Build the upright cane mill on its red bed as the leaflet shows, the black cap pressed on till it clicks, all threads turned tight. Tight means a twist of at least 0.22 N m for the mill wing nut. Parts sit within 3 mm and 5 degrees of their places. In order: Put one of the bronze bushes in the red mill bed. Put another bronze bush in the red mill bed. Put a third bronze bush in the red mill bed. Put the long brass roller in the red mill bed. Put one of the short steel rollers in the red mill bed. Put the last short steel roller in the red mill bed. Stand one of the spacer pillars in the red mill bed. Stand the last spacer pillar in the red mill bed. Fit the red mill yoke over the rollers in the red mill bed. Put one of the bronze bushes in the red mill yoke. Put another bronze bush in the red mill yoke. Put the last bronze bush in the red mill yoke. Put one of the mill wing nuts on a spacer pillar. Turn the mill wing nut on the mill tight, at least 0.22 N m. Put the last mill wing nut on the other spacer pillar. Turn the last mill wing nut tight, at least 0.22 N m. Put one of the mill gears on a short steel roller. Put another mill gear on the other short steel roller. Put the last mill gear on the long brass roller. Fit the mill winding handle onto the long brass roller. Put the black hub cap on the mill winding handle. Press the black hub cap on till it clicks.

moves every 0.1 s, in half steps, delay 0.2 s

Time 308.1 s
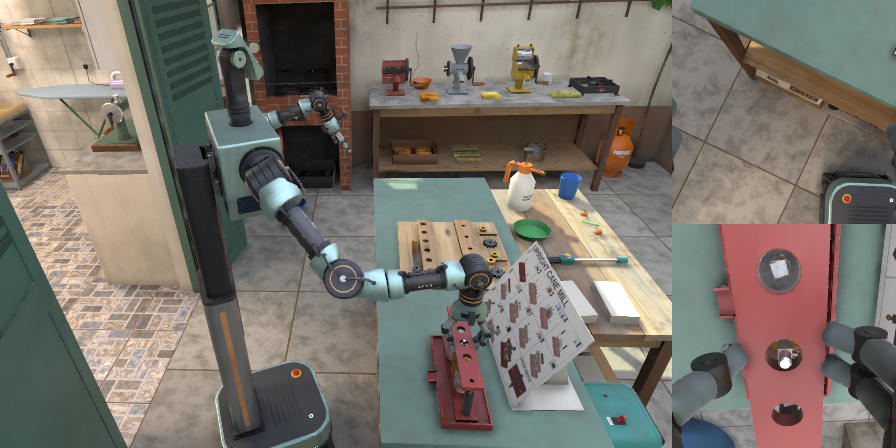C532 R580737470500600499600500494045t500468645i512531646m488531646e500682471 L499700727541590515535500406126t500575645i512426647m488426647e401669699

hold
R494492501
R494498501
R494502501
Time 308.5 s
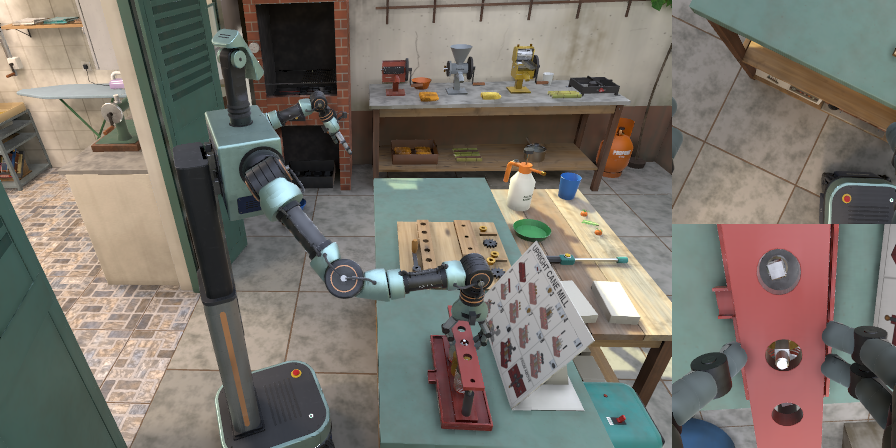C532 R580737470500600499600500494045t500468645i512531646m488531646e500682471 L500700727541590515535500406126t500575645i512426647m488426647e401669699

R496500502498502499500
R497500501
R497500501t500531489i500474492m500474492
R496500500
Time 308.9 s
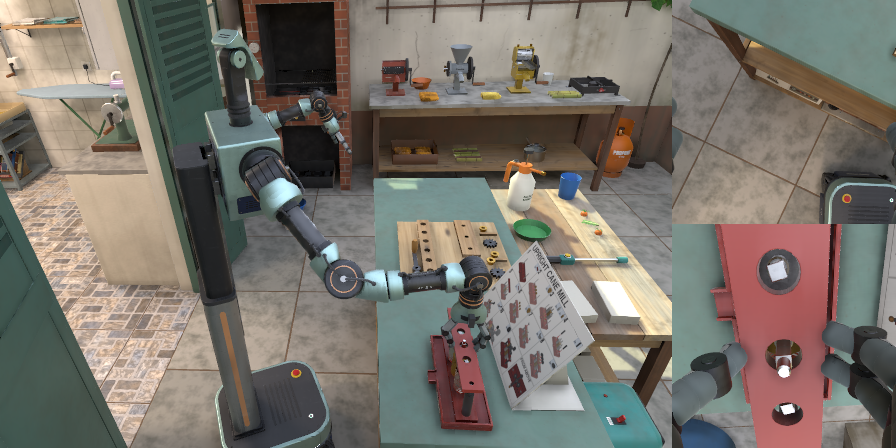C532 R580739470500600499600500493045t500468645i512531646m488531647e500683472 L500700727541590515535500406126t500575645i512426647m488426647e401669699

R494498501i500475492
R494500501500500500500
R496500502
R496500502
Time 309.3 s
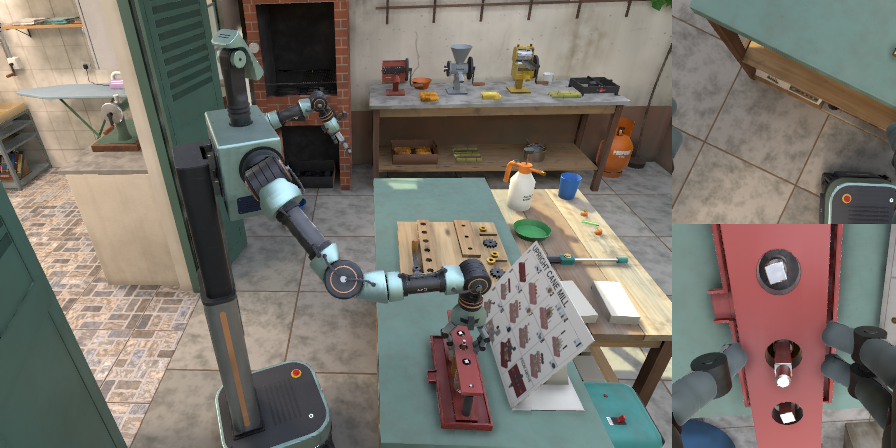C532 R580742470500600499600500493046t500468645i512531646m488531647e499683473 L500700727541590515535500406126t500575645i512426647m488426647e401669699

R496500502
R496500502
R496500502
R494500501
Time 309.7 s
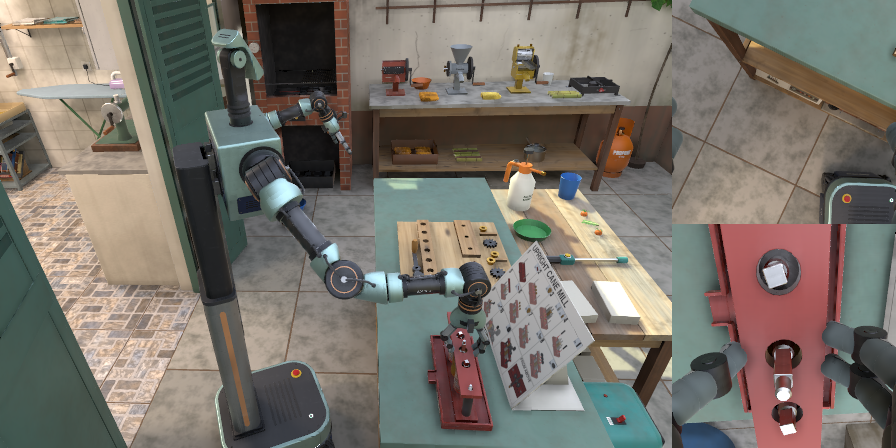C532 R580744470500600499600500493046t500468645i512531646m488531647e500684474 L500700727541590515535500406126t500575645i512426647m488426647e401669699

R494502501
R497490501
hold
hold
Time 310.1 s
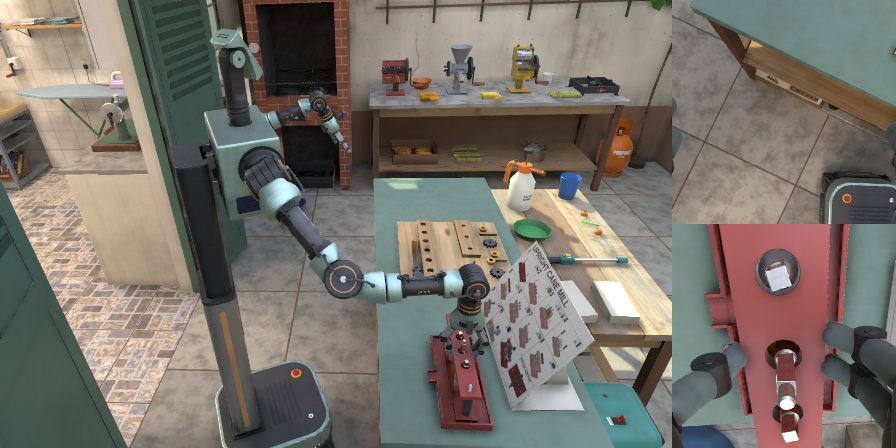C532 R580745470500600499600500493046t500468645i512531646m488531647e500685474 L499700727541590515535500406126t500575645i512426647m488426647e401669699

hold
hold
hold
hold
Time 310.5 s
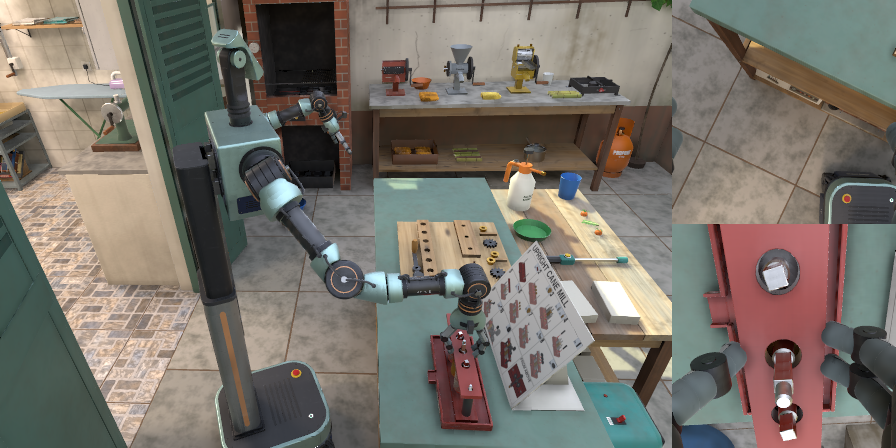C532 R580745470500600499600500493046t500468645i512531646m488531647e500684474 L499700727541590515535500406126t500575645i512426647m488426647e401669699

R496492500
R496494500
R496496500
R494496501
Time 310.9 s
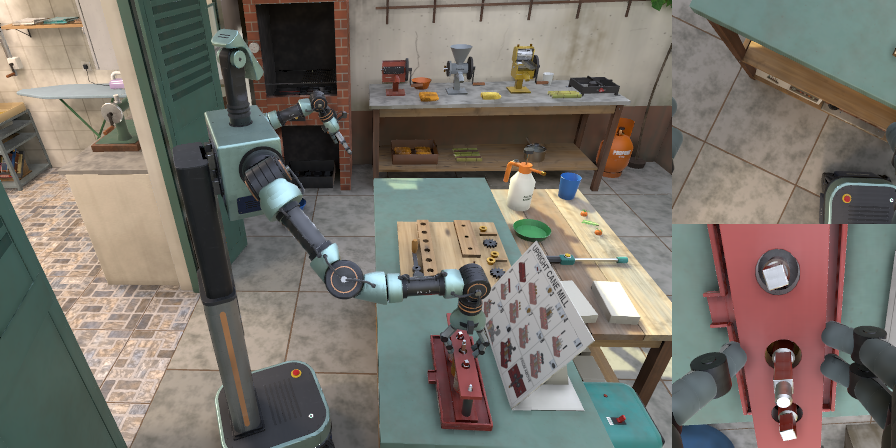C532 R580745470500600499600500493046t500468645i512531646m488531647e500684474 L499700727541590515535500406126t500575645i512426647m488426647e401669699

hold
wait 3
R497492501
hold
hold
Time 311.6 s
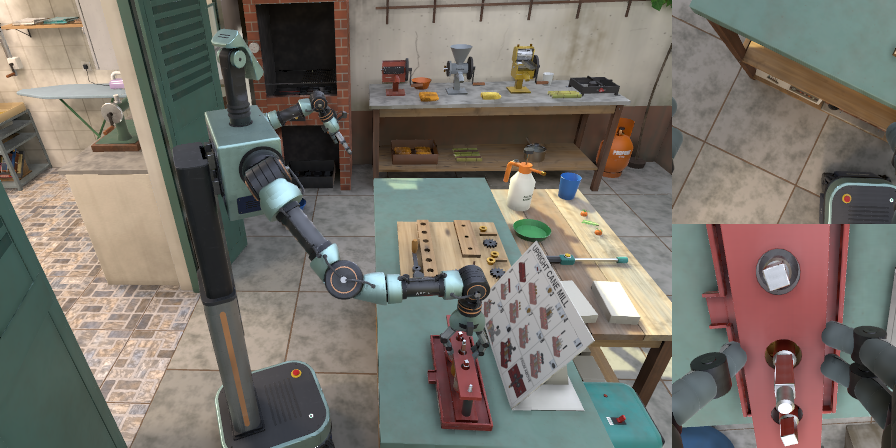C532 R580746470500600499600500493046t500468645i512531646m488531647e500685474 L499700727541590515535500406126t500575645i512426647m488426647e401669699

hold
R494500501t500517496i500486497m500486497
Rt500502500i500499500m500499500
Rt500499500i500501500m500501500
Rt500497500i500502500m500502500
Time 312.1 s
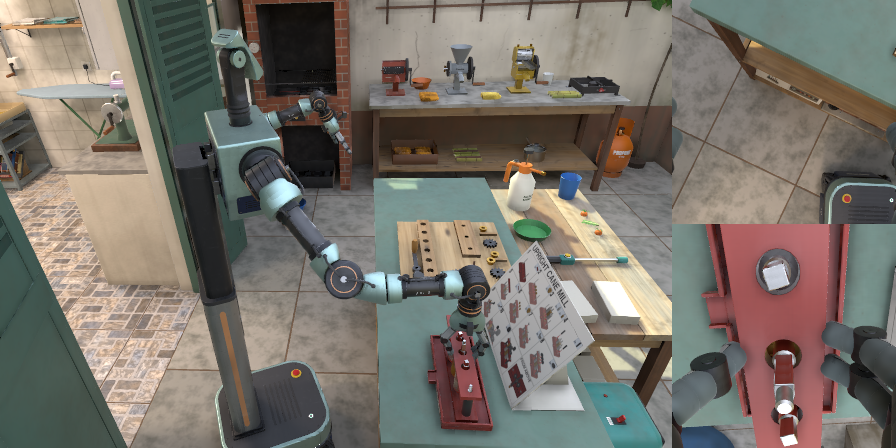C532 R580746470501600499600499493046t500468645i512531646m488531647e499685474 L499700727541590515535500406126t500575645i512426647m488426647e401669699

R498500499t500497500i500503500m500503500
Rt500494500i500506500m500506500
hold
Rt500497500i500504500
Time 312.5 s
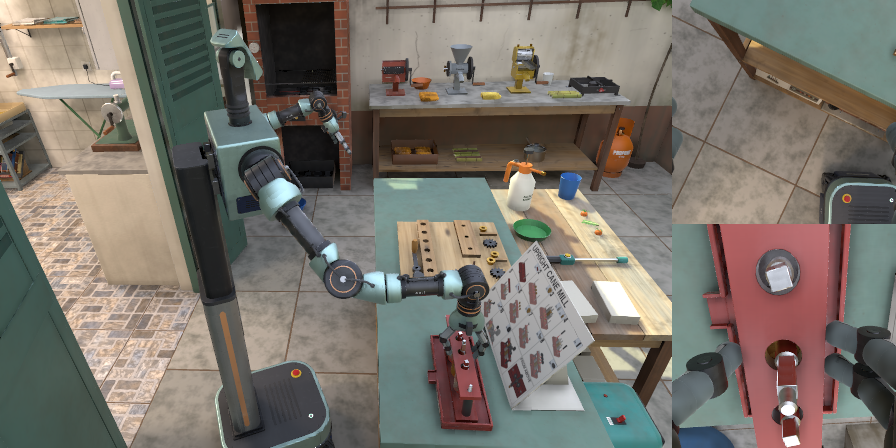C532 R580746470500600499600500493053t500464645i512534647m488534647e500685474 L499700727541590515535500406126t500575645i512426647m488426647e401670699

hold
hold
R497486501
R497460501
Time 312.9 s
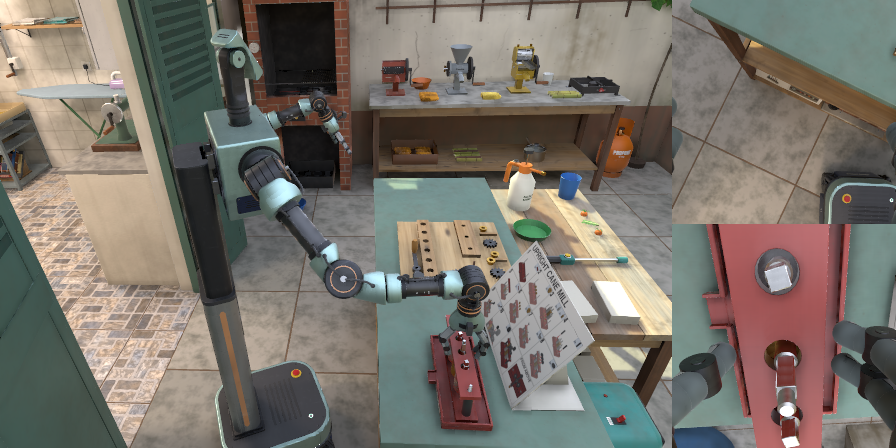C532 R580746470500600499600500493061t500460646i512538647m488538647e500685474 L499700727541590515535500406126t500575645i512426647m488426647e401670699

R498436499500494500500t500508500i500492500m500492500
R498424499500480500500t500503500i500498500m500498500
R500430504500458500500t500514497i500489498m500489498
R503454511500434500500t500505500i500495500m500495500
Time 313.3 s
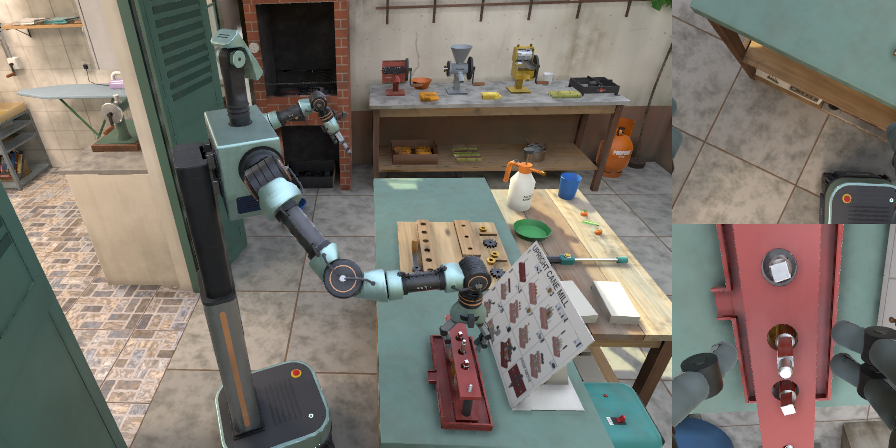C532 R580735470500600499600499499053t500465646i512534647m488535647e500682471 L499700727541590515535500406126t500575645i512426647m488426647e401670699

R507476516499416502500t500505500i500495500m500495500
R509488520499408502500t500502500m500498500
R509494523502408501500t500515496i500489497m500488497
R508496521500410500500t500502500i500498500m500498500
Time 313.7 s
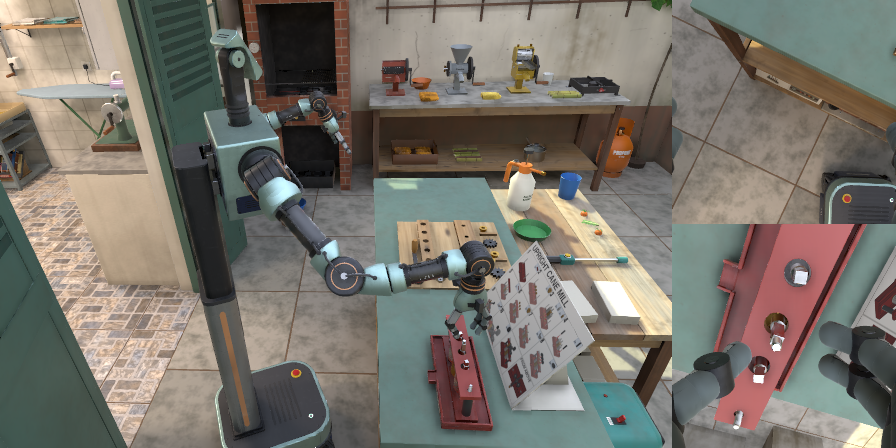C532 R581728473501600499586500552041t500471645i512529646m488530647e502681472 L499700727541590515535500406126t500575645i512426647m488426647e401670699

R508496521500406500500t500509498i500492499m500492499
R511496521500406500500t500493503i500504502m500504502
R509498523499406502500t500494502i500503501m500503501
R509498523499408502500
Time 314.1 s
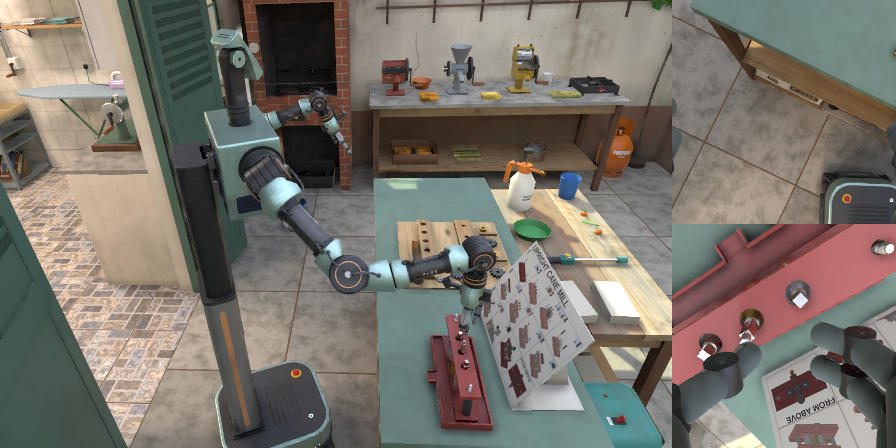C532 R584728478501600500536500593027t500479644i512523646m488523646e504681476 L499700727541590515535500406126t500575645i512426647m488426647e401669699

R509498523500408500500
R511498521500406500500
R509498520500410500500
R507498519500422500500
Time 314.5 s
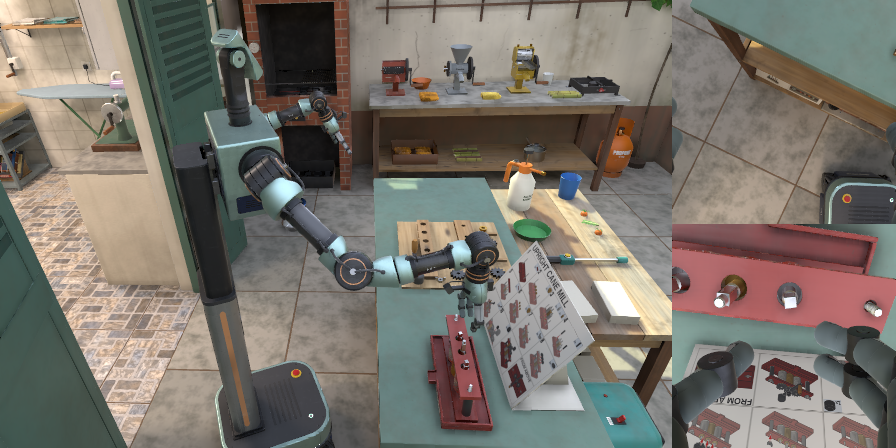C532 R586728483501600500471500596038t500472646i512527646m488527647e507682481 L499700727541590515535500406126t500575645i512426647m488426647e401670699

R507498516500432500500
R505500515500440500500
R504498509500454500500
R501498503500476500500
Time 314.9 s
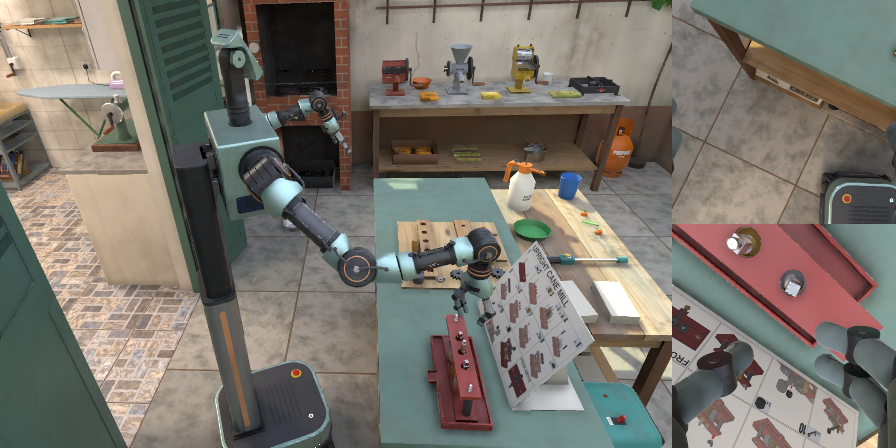C532 R588728486500600500432500573038t500472646i512527646m488527647e508682483 L499700727541590515535500406126t500575645i512426647m488426647e401669699

hold
hold
hold
hold
R498498499
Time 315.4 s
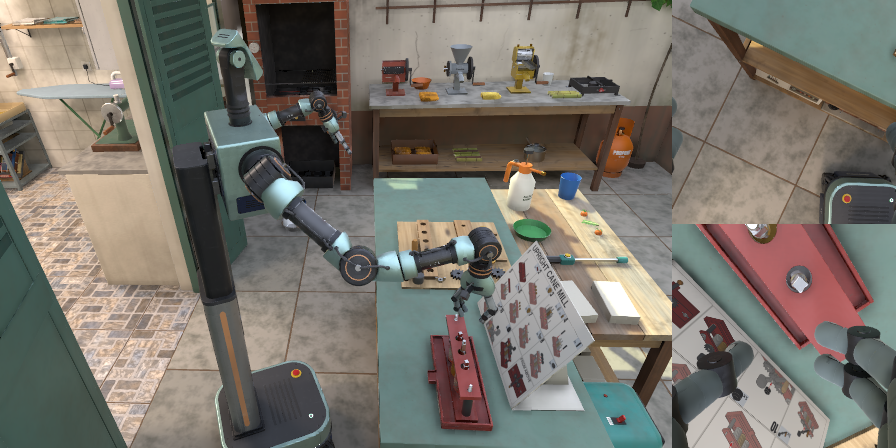C532 R588728487500600500421500562038t500472646i512527646m488527647e509682485 L499700727541590515535500406126t500575645i512426647m488426647e401669699

R499498497
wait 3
B502501502
B510505508
B521512518
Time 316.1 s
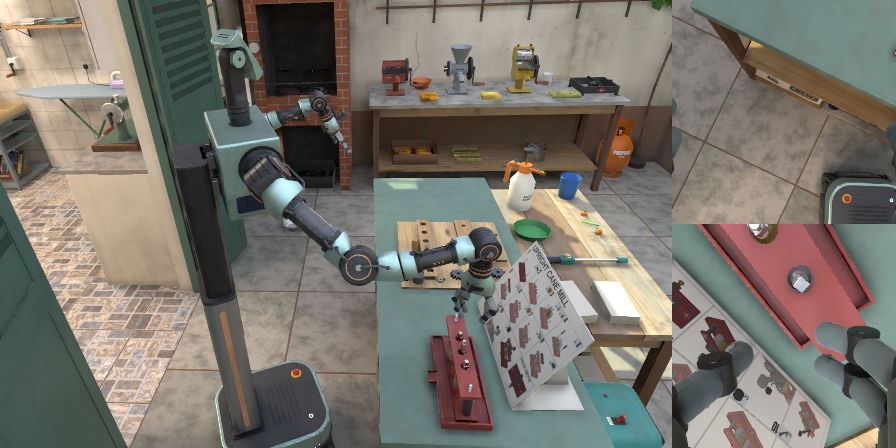C532 R589728487500600500421500562038t500472646i512527646m488527647e509682485 L499700727541590515535500406126t500575645i512426647m488426647e401669699

B533519528
B543524536
B551529543
B554532547
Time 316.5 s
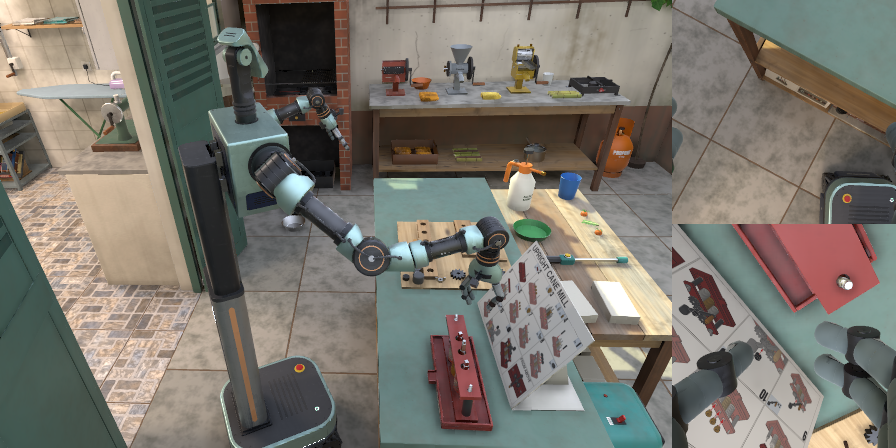C532 R603728510501600501417500556038t500472646i512527646m488527647e525682504 L495699743540590519542500409126t500575645i512426647m488426647e400670709

B557534550
B556533549
B552530546
B546527540
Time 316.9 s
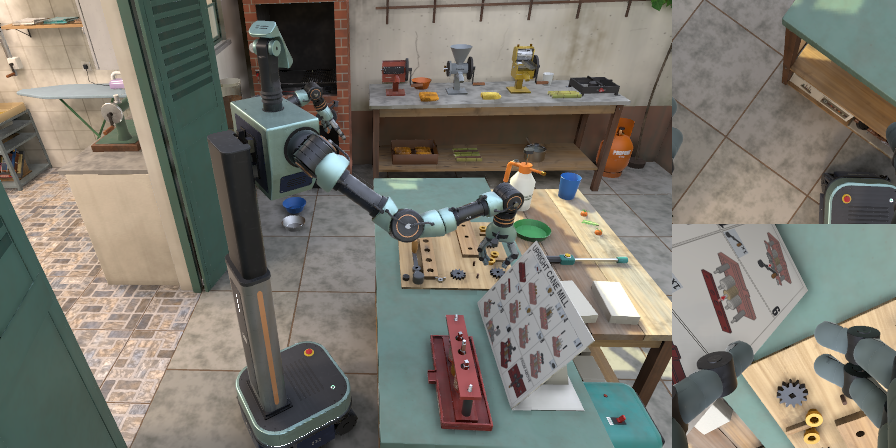C532 R626728559500600500410500544038t500472646i512527646m488527647e549682540 L487700775537590523554500416126t500575645i512426647m488426647e396669727

B539522534
B528516525
B516509515
hold
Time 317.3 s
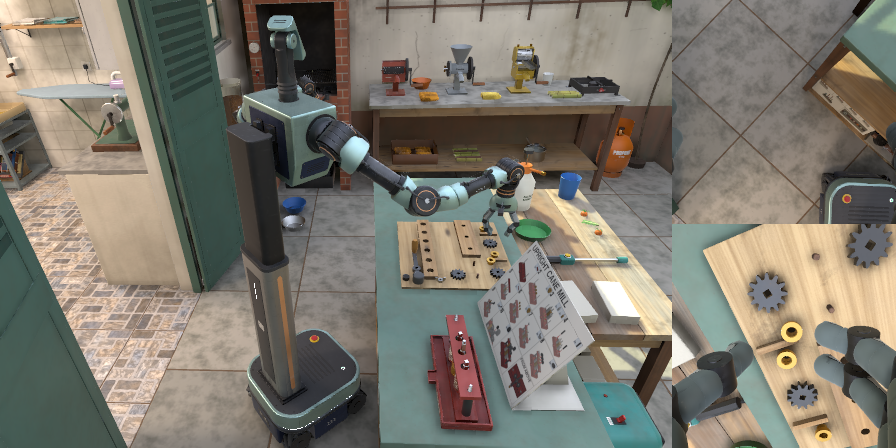C532 R637728596500600500406500534038t500472646i512527646m488527647e562682568 L478701797534590527562499422126t500575645i512426647m488426647e392669739

hold
hold
hold
hold
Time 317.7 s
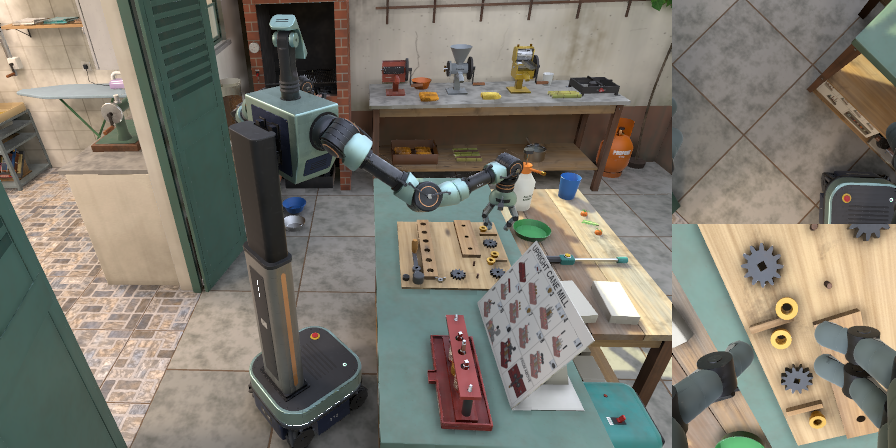C532 R637728597500600500406500533038t500472646i512527646m488527647e563682571 L476699797534590528563500422126t500575645i512426647m488426647e391669740

hold
hold
hold
hold
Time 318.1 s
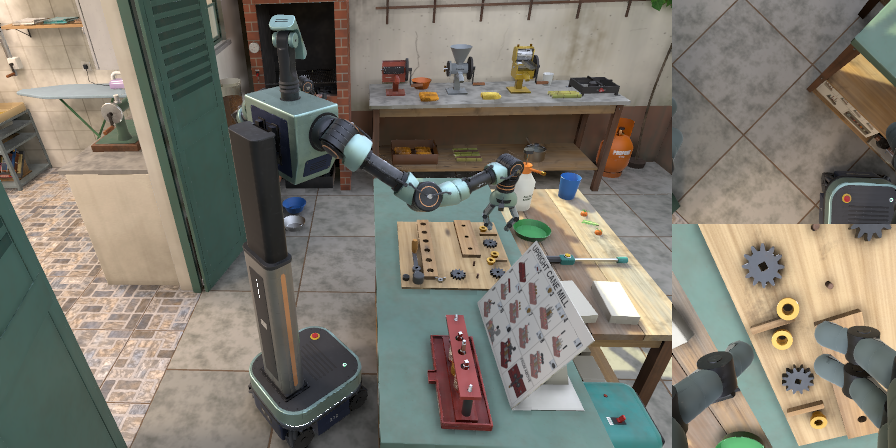C532 R638728599500600500406500533038t500472646i512527646m488527647e563682572 L477700798534590527563499422126t500575645i512426647m488426647e392670740

hold
R500512512
R505528527
R505554527500498500500
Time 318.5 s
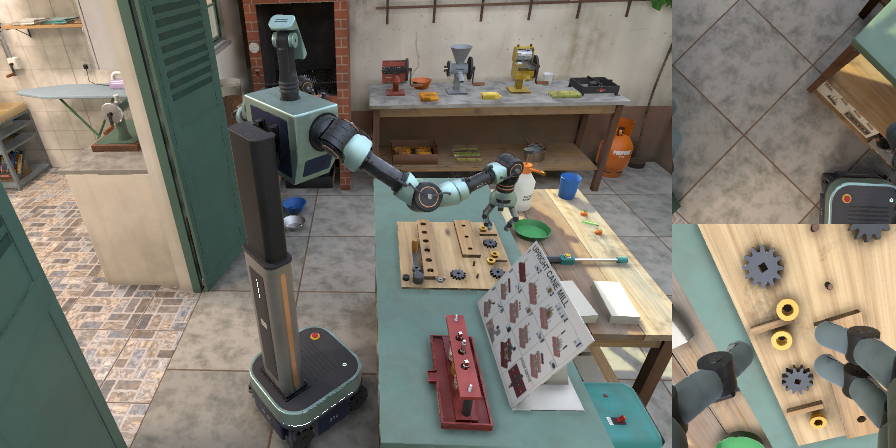C532 R638729599500600500406500533038t500472646i512527646m488527647e563682572 L476700797534590528563500422126t500575645i512426647m488426647e392669740

R503570518
R498570506500498500500
R498558499
R498532496
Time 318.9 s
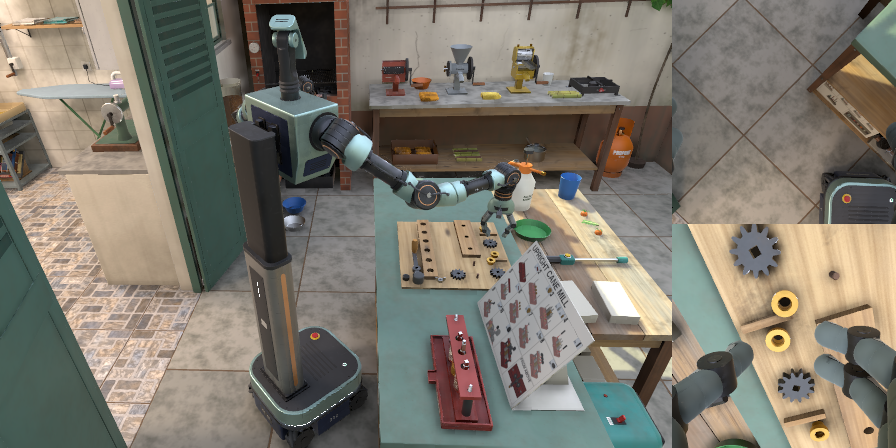C532 R639741604500600500405500533038t500472646i512527646m488527647e563683578 L476700798534590527563500422126t500575645i512426647m488426647e392670740

R498512499
hold
hold
hold
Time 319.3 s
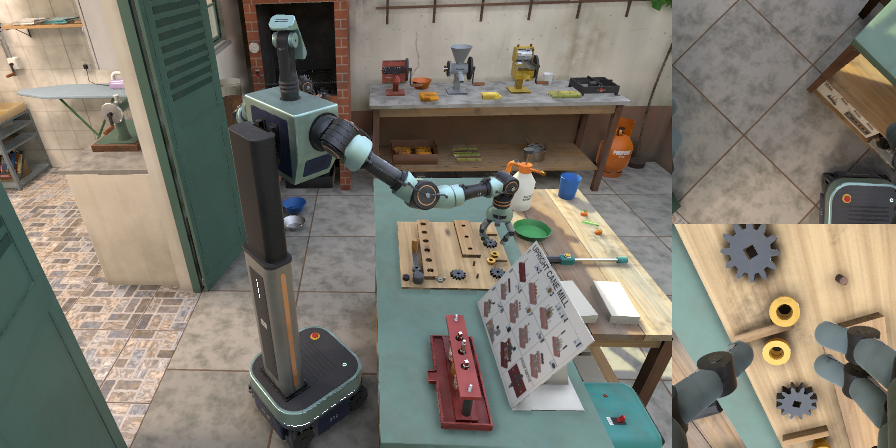C532 R639747603500600500405500532038t500472646i512527646m488527647e563684580 L476700798534590527563500422126t500575645i512426647m488426647e392669740

hold
R498502496 L498502496
R498514496e501516503 L498516496e506524499
R497534498e502534504 L497534498e506542499
R498546499e501544506 L498546499e506552499
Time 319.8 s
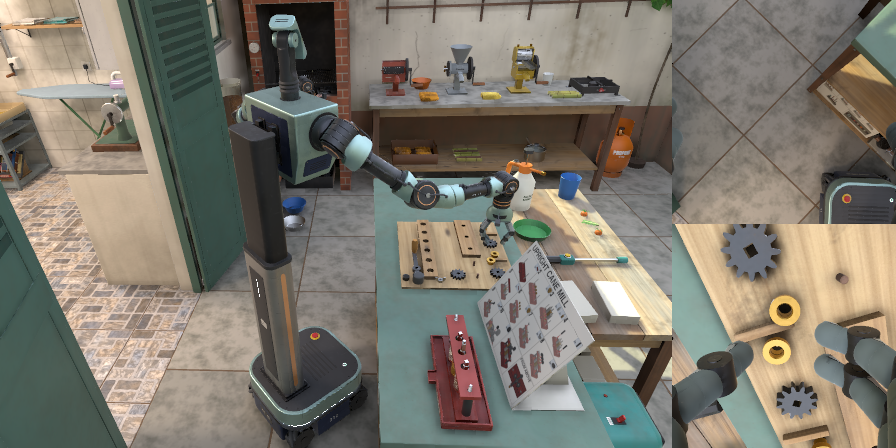C532 R639747603500600500405500532038t500472646i512527646m488527647e563685580 L476701798534590527563500422126t500575645i512426647m488426647e392671740

R500548500e503542507 L498548499e506552499
R498546499e501544506 L498546499e506552499
R497534498e502542501 L497534498e504546500
R498516496e502528501 L498516496e505530503
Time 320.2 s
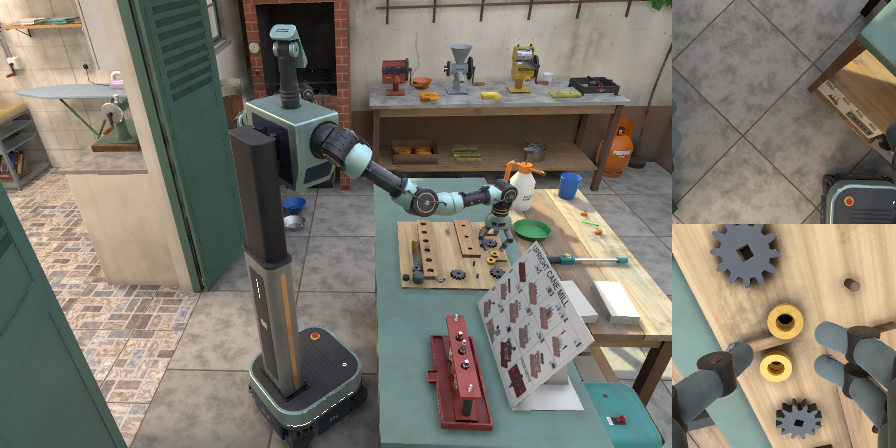C532 R639757604500600500405500532038t500472646i512527646m488527647e563695580 L476711798534590527563500422126t500575645i512426647m488426647e392681740

hold
hold
hold
hold
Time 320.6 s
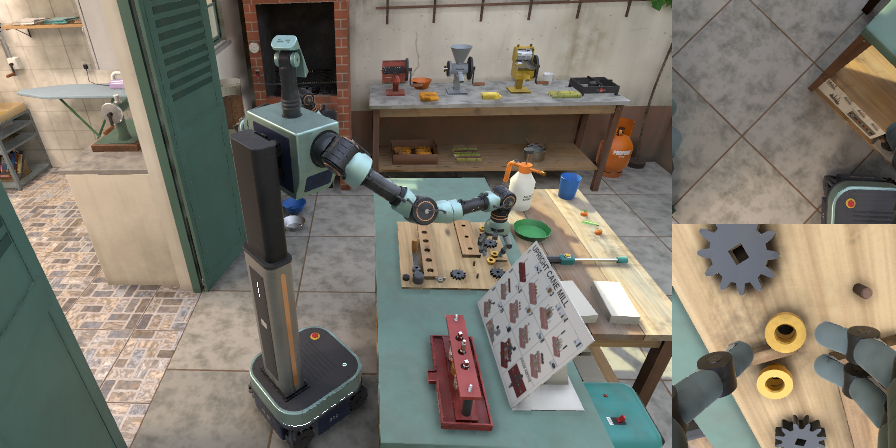C532 R639761603500600500405500532038t500472646i512527646m488527647e563698580 L476714798534590527563500422126t500575645i512426647m488426647e392684740

R497520501
R497538501
R498540499
R500530500
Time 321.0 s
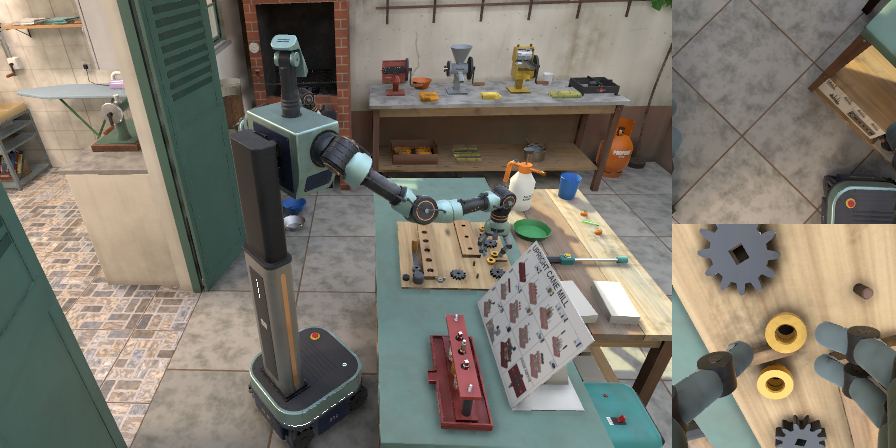C532 R639762603500600500405500532038t500472646i512527646m488527647e563698580 L476714798534590527563500422126t500575645i512426647m488426647e392684740

R498516499500498500500
L497498498
hold
Rt500505500i500496500m500496500
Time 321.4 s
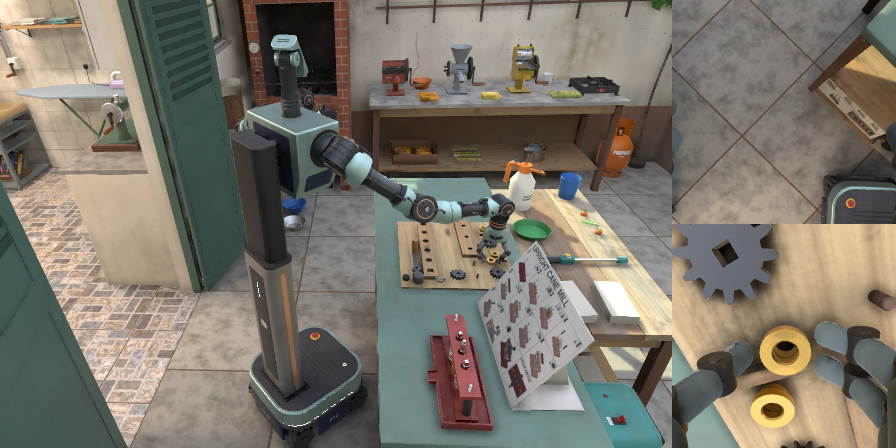C532 R639769604500600500405500532038t500472646i512527646m488527647e563698583 L476714798534590527563500422126t500575645i512426647m488426647e392684740

Rt500512500i500488500m500488500
R498498499t500512500
Rt500505498i500497499m500497499
Rt500514494i500491496m500491496
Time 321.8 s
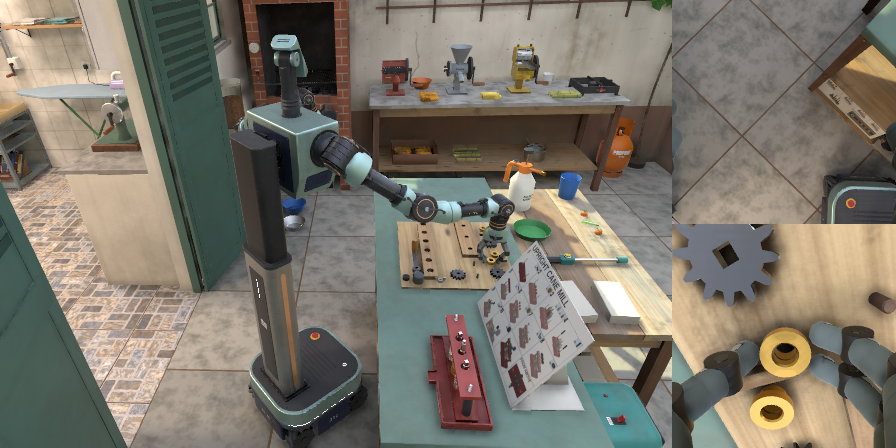C532 R639769604500600500405500531025t500479646i512521647m488520647e563698583 L476714798534590527563500422126t500575645i512426647m488426647e392684740

Rt500525487i500482492m500482492
Rt500530484i500476490m500476490
Rt500530484i500476490m500476490
Rt500530484i500474489m500474489
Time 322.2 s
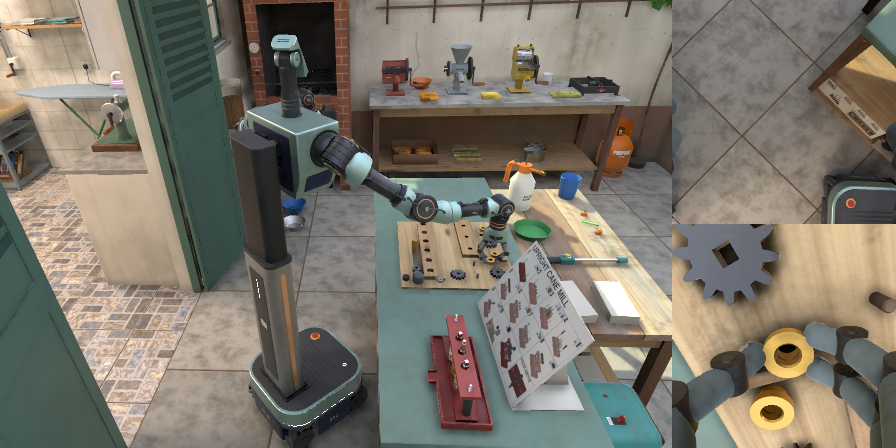C532 R639769604500600500405500531022t500481644i512520646m488520646e563698583 L476714798534590527563500422126t500575645i512426647m488426647e392684740

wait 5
R500496500
hold
hold
hold
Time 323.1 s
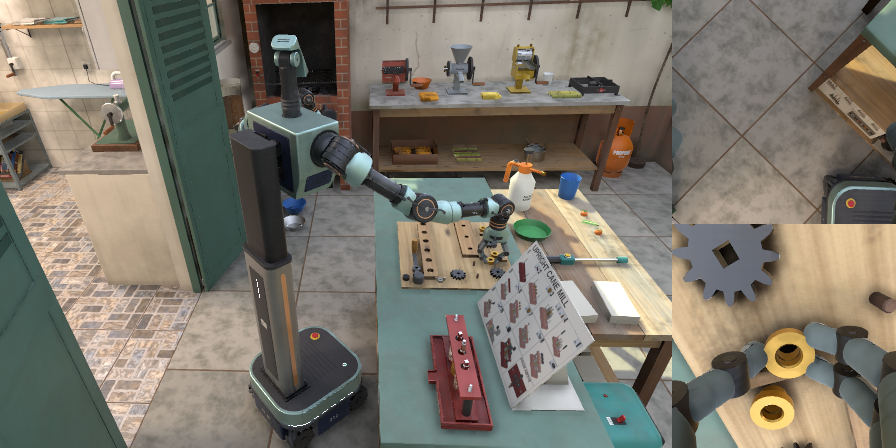C532 R639769604500600500405500531021t500482644i512520646m488520646e563698583 L476714798534590527563500422126t500575645i512426647m488426647e392684740

R497470498500498500500
R497440498500496500500
R497412493499492502500
R494398487498488503500
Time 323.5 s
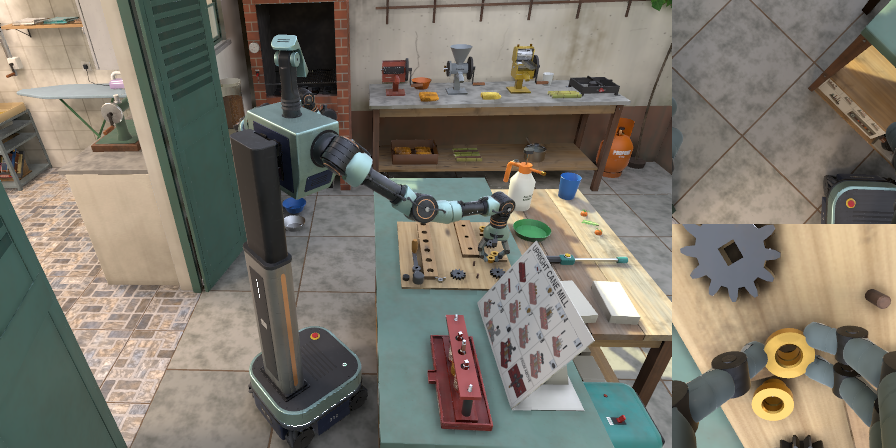C532 R639763604500600500405500530021t500482644i512520646m488520646e563698581 L476714798534590527563500422126t500575645i512426647m488426647e392684740

R492390476498486503500
R488392466498486503500
R483402449498486503500
R478416434498488503500
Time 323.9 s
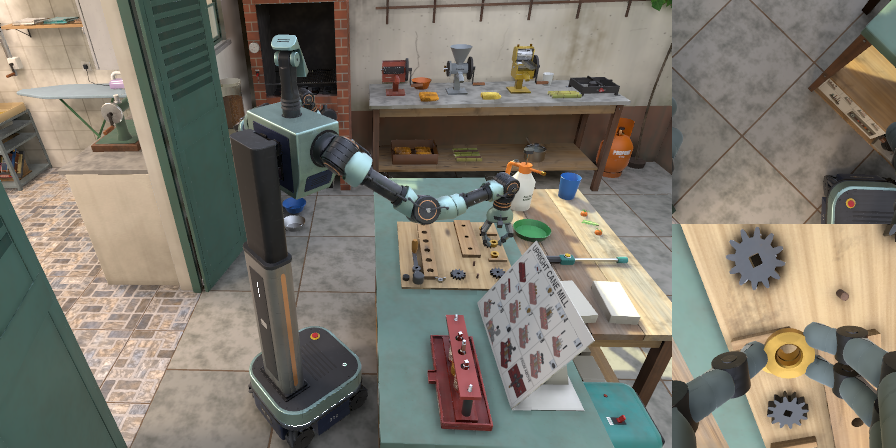C532 R638742600498600498402499521021t500482644i512520646m488520646e564695574 L476714798534590527563500422126t500575645i512426647m488426647e392684740

R472432416498486503500
R471450411500486504500
R473474419501490503500
R478486437499492502500
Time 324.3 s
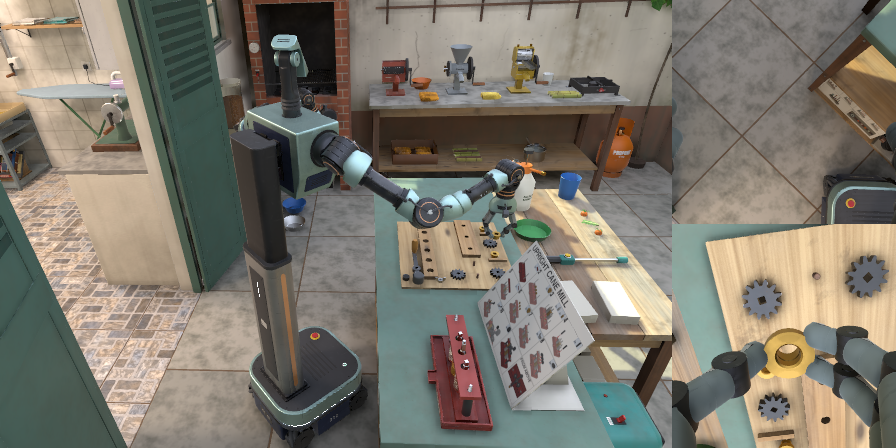C532 R633728584496600496401497511021t500482644i512520646m488520646e563691558 L476714798534590527563500422126t500575645i512426647m488426647e392684740

R486496465
hold
R498498499
hold
